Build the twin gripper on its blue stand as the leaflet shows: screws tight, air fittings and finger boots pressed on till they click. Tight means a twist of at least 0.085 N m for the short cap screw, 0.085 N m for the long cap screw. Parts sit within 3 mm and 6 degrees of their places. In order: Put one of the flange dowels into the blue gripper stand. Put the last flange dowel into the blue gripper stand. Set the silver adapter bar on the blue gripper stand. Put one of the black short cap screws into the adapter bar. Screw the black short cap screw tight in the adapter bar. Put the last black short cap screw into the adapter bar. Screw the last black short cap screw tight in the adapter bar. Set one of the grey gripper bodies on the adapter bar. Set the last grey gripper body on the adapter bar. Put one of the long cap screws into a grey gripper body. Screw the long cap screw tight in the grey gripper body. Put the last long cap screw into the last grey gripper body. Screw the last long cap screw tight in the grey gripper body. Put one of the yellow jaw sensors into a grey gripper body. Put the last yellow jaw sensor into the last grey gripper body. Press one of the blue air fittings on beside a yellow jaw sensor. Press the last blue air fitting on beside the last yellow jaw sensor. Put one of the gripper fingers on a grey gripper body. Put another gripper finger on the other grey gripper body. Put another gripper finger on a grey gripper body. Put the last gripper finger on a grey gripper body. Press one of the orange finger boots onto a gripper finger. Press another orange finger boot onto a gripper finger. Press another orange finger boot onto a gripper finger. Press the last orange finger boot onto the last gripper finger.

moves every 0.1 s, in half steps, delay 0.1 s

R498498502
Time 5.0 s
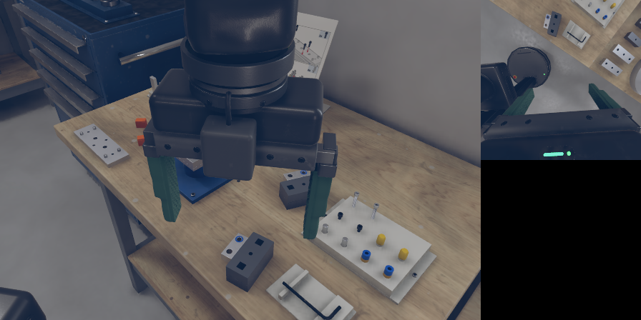C539 R495565301500600500599500483110e408475306

B505497500
B516490500
R501502504 B528482500
B536478501
B536478501
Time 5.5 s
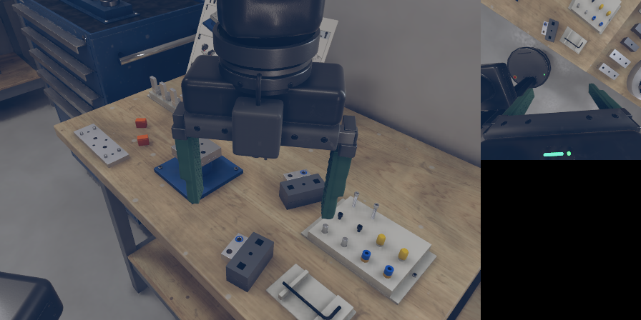C539 R502565309500600500599500483110e414475312

B528482500
B514491500
hold
hold
hold
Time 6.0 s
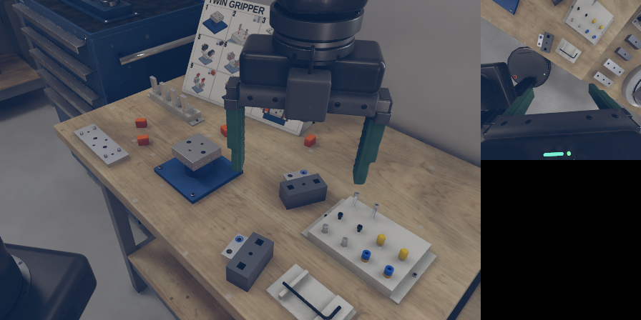C539 R510565317500600500599500483110e423475322

hold
hold
hold
hold
R504512513500500500460
R512530526500502500460
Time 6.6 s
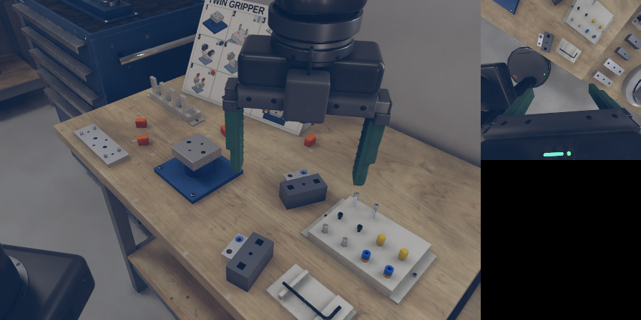C539 R510565318500600500599500483110e423475322

R522550544500502500460
R527562554500504500500
R530570561500504500500
R531572563500504498460
R531574563500506498460
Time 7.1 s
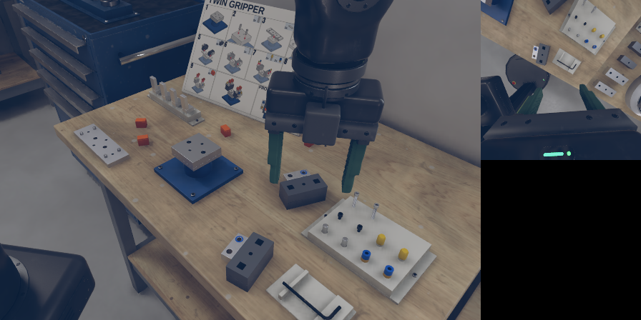C539 R518582331499600500598501480063e434479327

R532574561500506498471
R532574561502506498500
R530576561502506498500
R530576559500506500500
R530576559500506500500
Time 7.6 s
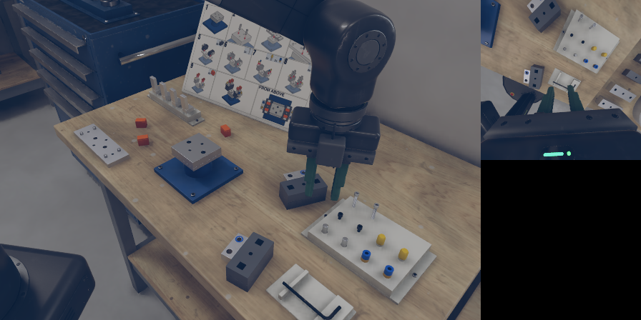C539 R527603348500600500597500474026e451488338

R529576555
R525574550500504498500
R517560537
R507542519
R503520507
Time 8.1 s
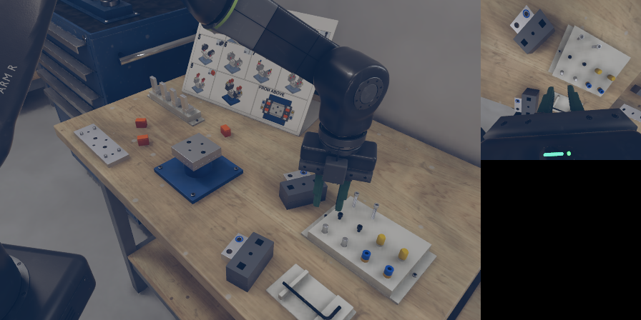C539 R534622361500600499596500471026e465501349

hold
hold
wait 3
R496496497
hold
hold
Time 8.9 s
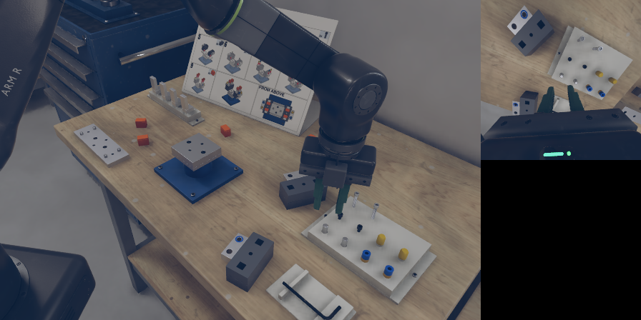C539 R534624362500600500596500471026e467503350

hold
R500510502
R501522504
R503536508500502500500
R505544511
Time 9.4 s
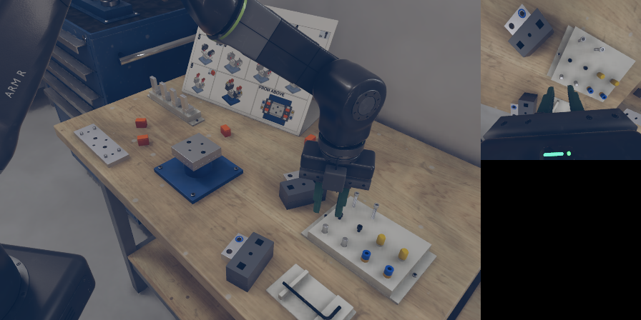C539 R534627362500600500596500471026e468504350

R505540509
R501528504
R500512500
R498502500
hold
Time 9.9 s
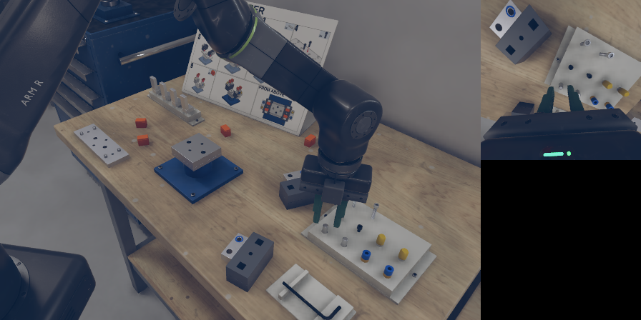C539 R536636364500600500595500470026e472510353

hold
R498510498
R498520498
R498520498
R500514500
R500506500
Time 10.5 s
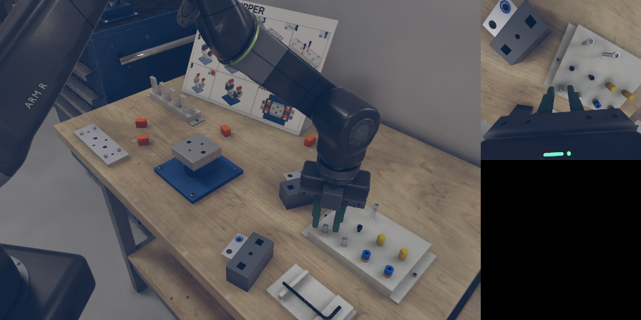C539 R535639364500600500595500470026e474512354

R498502500
hold
hold
R498498500500502500474
hold
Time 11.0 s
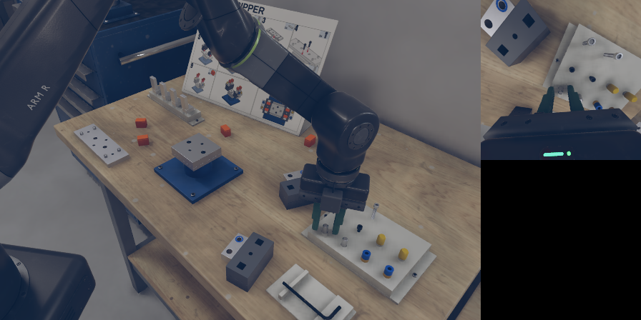C539 R536640364500600500595500470026e474513354

hold
hold
hold
hold
R498496498
R498484498
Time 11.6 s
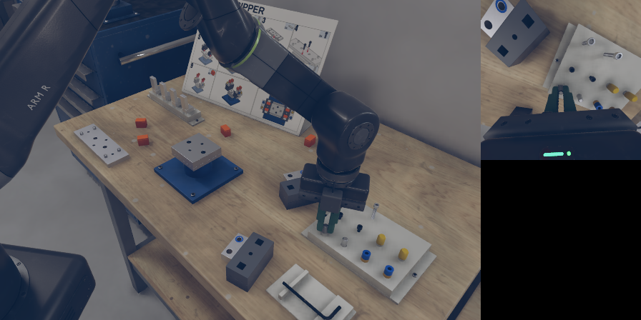C539 R536640364500600500595500469009e474513354

R498468500
R498456500
R498452500
R498458500
R498468498
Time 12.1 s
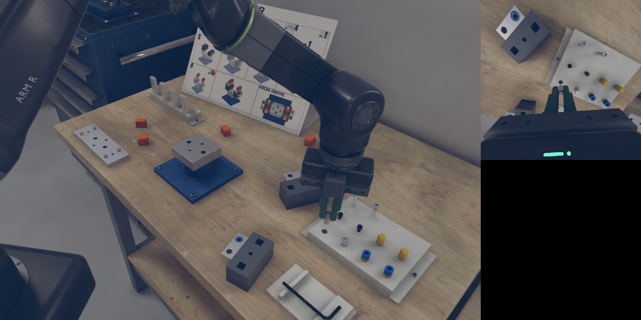C539 R536631364500600500595500469009e471508352

R498482498
hold
hold
R482496512
R464490525
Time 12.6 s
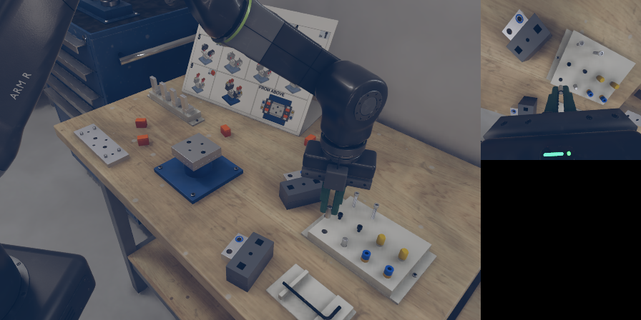C539 R535628364500600500595500469009e469506352

R444484538
R428482550
R417482555502498500500
R415480556
R417480559
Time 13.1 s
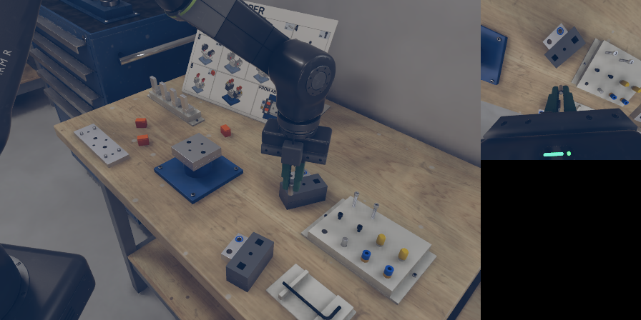C539 R517624377500600500595500470009e458499356

R417482559
R415484556
R415484556
R415486558
R415488558
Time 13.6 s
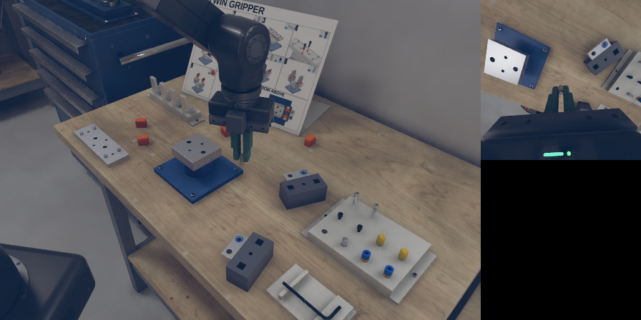C539 R494619394500600500595500470009e442492362

R417492557
R422496553
R440504540
R462510525
R482508510
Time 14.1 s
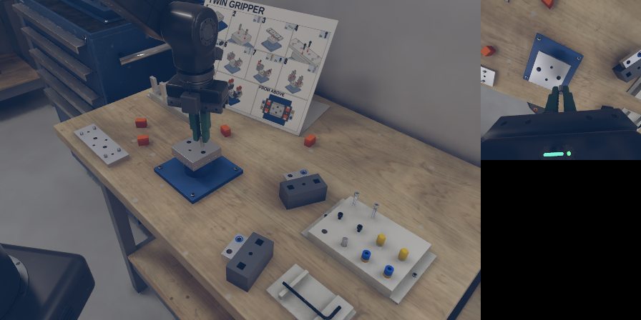C539 R475619408500600500595500470009e430489368

R494502501
hold
hold
R507514505
R513526510
R509522507
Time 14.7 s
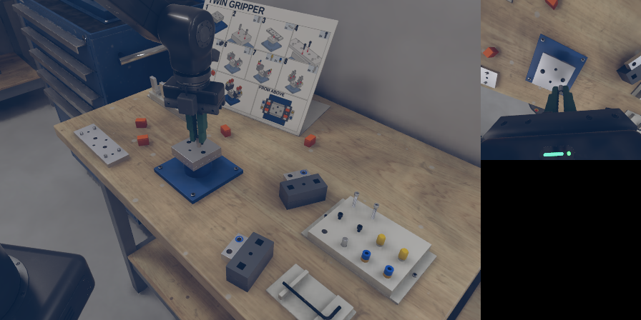C539 R474621409500600500595500470009e430491370

R502510502
R498508498
R498510498
R498508498
hold
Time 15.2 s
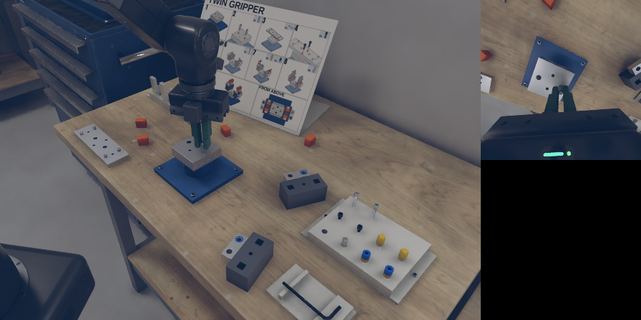C539 R475626410500600500595500470009e433493373

hold
hold
R498506500
R498512500
R498512498
R498508498500500500500
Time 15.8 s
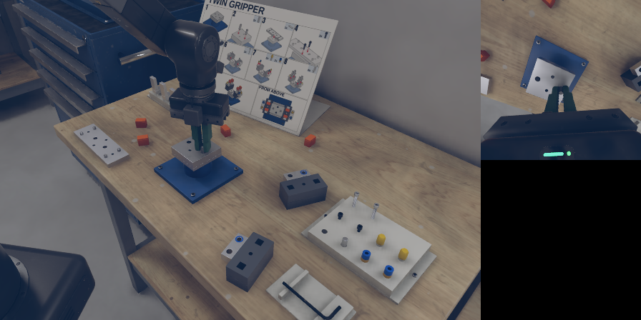C539 R475628410500600500595500470009e433495375

hold
hold
R498500500500500500517
hold
hold
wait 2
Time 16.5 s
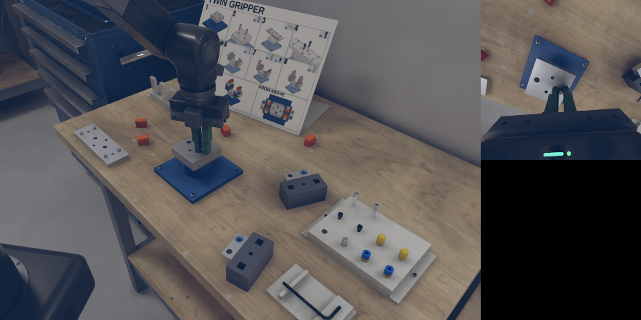C539 R475629410500600500595500470010e434495375

hold
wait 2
R498486498
R503470496
R516462484
R533464470
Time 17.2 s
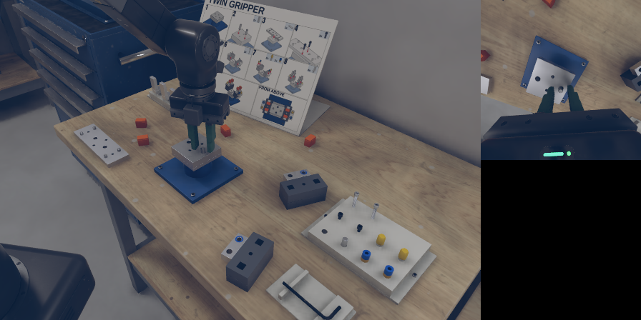C539 R476626410500600500595500470026e433494374

R553474455
R569486441
R578496436
R578502434
R576506434
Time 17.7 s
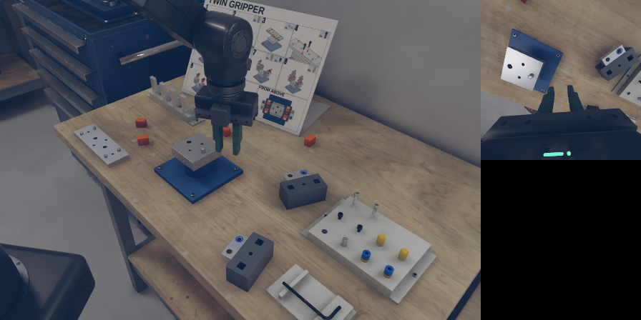C539 R492621397500600500595501470026e440492365

R576508436
R576512436
R576514436
R576514436
R576518436
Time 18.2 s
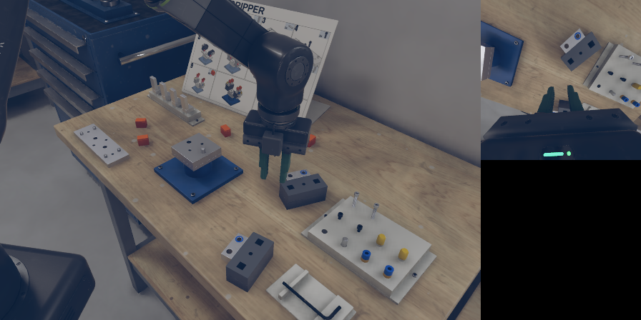C539 R514624380499600500595501470026e455497358

R576520438
R576522438
R571526440
R565530445
R548528460
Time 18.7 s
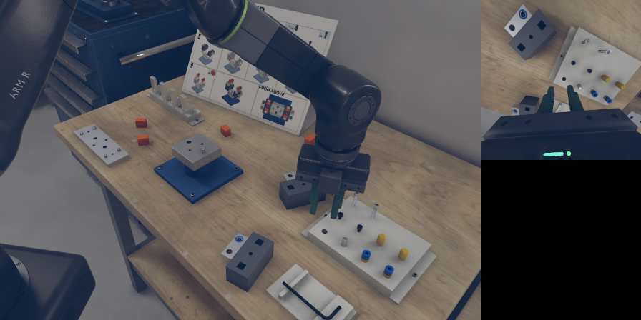C539 R535630362499600500595501470026e470506351

R530524476
R512514488
hold
hold
hold
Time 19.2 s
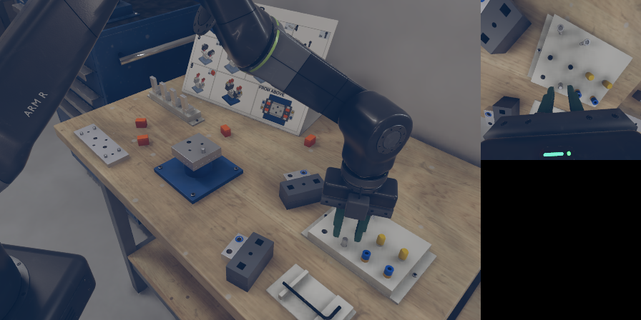C539 R543636356500600500595500470026e477512348

hold
hold
R498510500
R498520500
R498522500
R498516500
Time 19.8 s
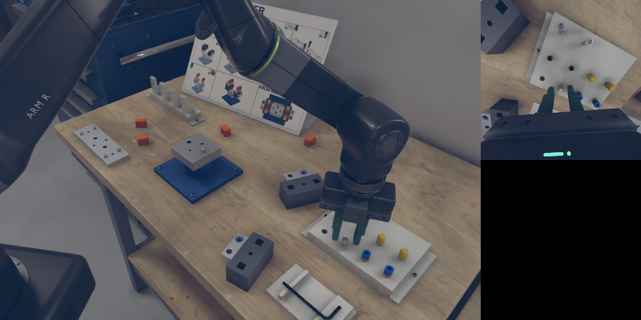C539 R543639356500600500595500470026e478514349

hold
hold
hold
R498500498500500498474
hold
R498498500
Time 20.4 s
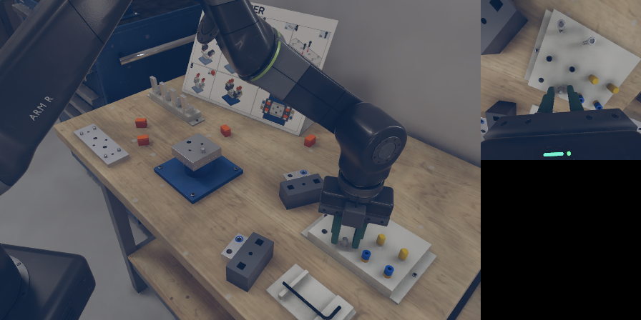C539 R543641356500600500595500470026e478515349

hold
hold
hold
R498490500
R498476500
R498462500
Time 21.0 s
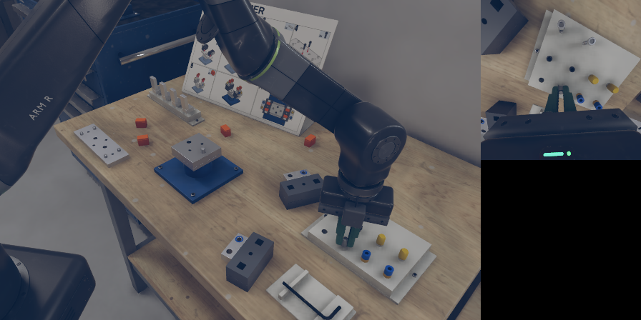C539 R543640356500600500595500470009e478514349

R498454498
R498454498
R498462500
R498476500
hold
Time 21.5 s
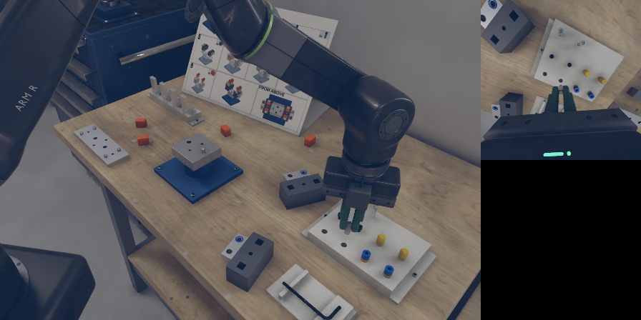C539 R543629356501600500595499470009e474509347

hold
hold
R498498500
R496496501
R486488510
R471478520
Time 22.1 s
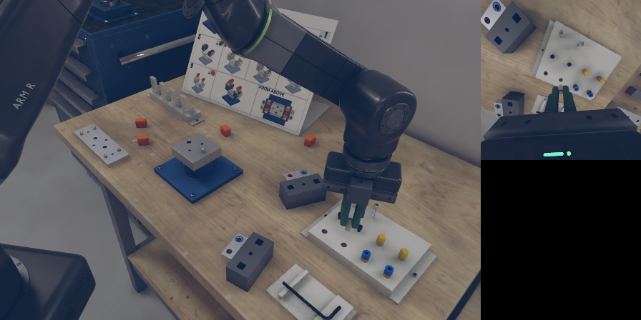C539 R543627356500600500595500470009e473508347

R450472539
R431472555
R422476564
R420480565
R418482565
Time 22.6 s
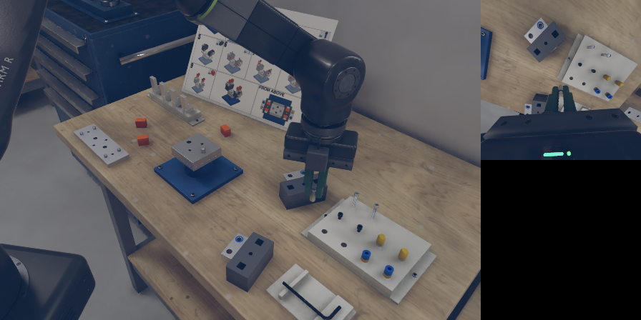C539 R526621370501600500595499470009e462500352

R418484565502500502500
R418486565
R418488565
R418490567
R418492567
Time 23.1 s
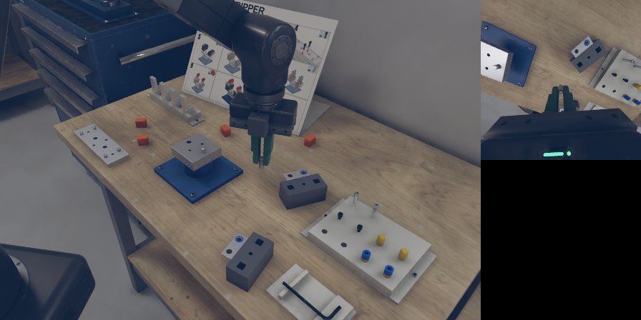C539 R504617389500600500595500470009e447493359

R418496565
R418496565
R418498565
R418502567
R420512563
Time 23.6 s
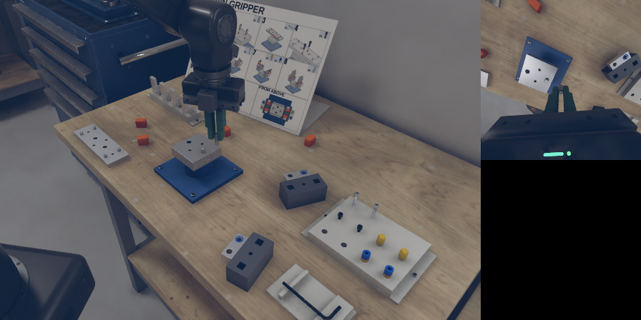C539 R481617408500600500595500470009e434490367

R427518558
R448524541
R468526524
R485518508
hold
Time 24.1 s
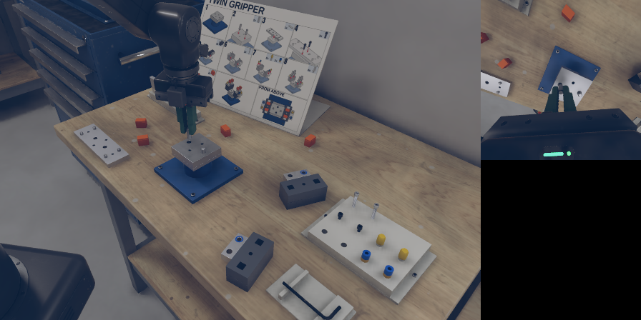C539 R467623420500600500595500470009e427493376

hold
hold
R500502500
R500508500
R498514498
